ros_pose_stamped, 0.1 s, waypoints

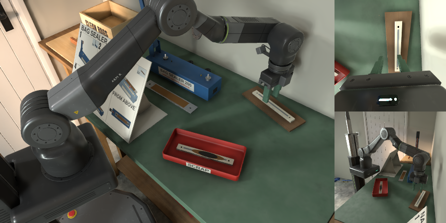R 764 -139 77, 0 0 -100, 100 8 0, 40. Base. Camera 144 -604 736, 29 64 -71, 87 -48 -7
pose: {position: {x: 0.7642, y: -0.1395, z: 0.0769}, orientation: {x: -0.678, y: -0.735, z: 0.000, w: 0.001}}
gripper: {position: 0.0399}
base: {forward: 0.0000, left: 0.0000, turn_left: 0.000}

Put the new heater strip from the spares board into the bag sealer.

pose: {position: {x: 0.7909, y: -0.1357, z: 0.0774}, orientation: {x: -0.693, y: -0.721, z: 0.000, w: 0.000}}
base: {forward: -0.0002, left: 0.0003, turn_left: 0.000}
